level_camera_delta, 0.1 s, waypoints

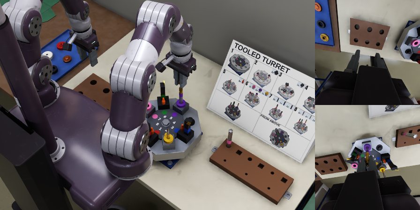R 37 1121 1019, 0 100 -1, 77 -1 -64, 12. L -297 1105 1130, 0 100 0, 77 0 -64, 45. Base. Camera 1362, -3 77 63, 100 4 0

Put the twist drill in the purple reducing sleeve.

R500503500501500501488 L500500499501500500500
